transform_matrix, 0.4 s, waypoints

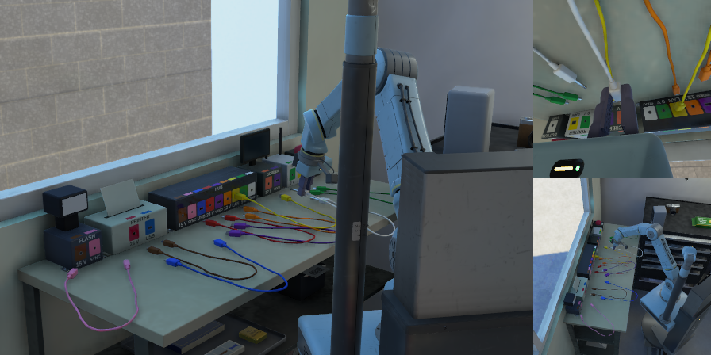R 647 100 54, 20 16 -97, -63 78 0, 13. Base. Camera -1134 526 651, 94 -17 -29, -18 -98 1
matrix: -0.755 -0.626 0.197 0.647 -0.605 0.780 0.159 0.100 -0.253 0.001 -0.967 0.054; gripper: 0.013
base: 0.000 0.000 0.000

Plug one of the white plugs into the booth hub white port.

matrix: -0.730 -0.657 0.190 0.678 -0.635 0.754 0.166 0.182 -0.252 0.001 -0.968 0.050; gripper: 0.000
base: 0.000 0.000 0.001
